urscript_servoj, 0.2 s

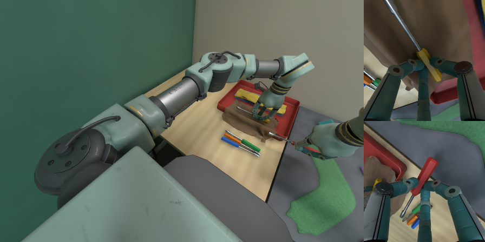R joints 100 39 -95 115 -128 97 43, 511 -153 95, 29 5 -95, -95 -7 -30, 7, tips 0 -20 146, 6 5 146, -6 5 146. L joints 93 2 -97 49 -116 105 14, 622 12 48, 0 0 -100, 100 -1 0, 7, tips 0 19 146, 6 -6 147, -6 -6 147. Torso joints 255. Base. Camera 86 48 486, 49 41 -77, 64 -77 0
servoj([1.7481, 0.6868, -1.6641, 2.0136, -2.2376, 1.6937, 0.7517]) # right
rq_move(242) # right
set_thumb([0.000, -0.020, 0.146]) # right
set_index([0.006, 0.005, 0.146]) # right
set_middle([-0.006, 0.005, 0.146]) # right
servoj([1.6306, 0.0276, -1.6913, 0.8613, -2.0303, 1.8316, 0.2424]) # left
rq_move(242) # left
set_thumb([0.000, 0.019, 0.146]) # left
set_index([0.006, -0.006, 0.147]) # left
set_middle([-0.006, -0.006, 0.147]) # left
set_torso([0.255])
set_base([0.000, 0.000, 0.0000])

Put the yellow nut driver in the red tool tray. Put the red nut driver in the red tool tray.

rq_move(255) # right
set_thumb([0.000, -0.007, 0.140]) # right
set_index([-0.009, -0.005, 0.136]) # right
set_middle([0.009, -0.005, 0.135]) # right
servoj([1.6160, 0.0347, -1.6905, 0.8794, -2.0363, 1.8148, 0.2626]) # left
rq_move(255) # left
set_thumb([0.000, 0.004, 0.140]) # left
set_index([-0.009, 0.005, 0.135]) # left
set_middle([0.010, 0.005, 0.135]) # left
set_base([0.000, 0.000, 0.0002])
